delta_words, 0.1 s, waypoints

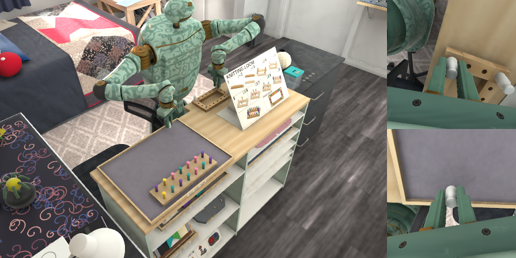R -143 999 1145, 1 100 0, -51 0 -86, 17. L 122 1006 1502, 0 100 1, 77 0 -64, 17. Base. Camera 1050, -1 67 74, 100 2 0

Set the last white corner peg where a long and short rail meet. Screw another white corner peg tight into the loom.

R right 10 up 32 away 8 ccw 4 close 9 L right 0 tipaway 0 close 10 B500500500
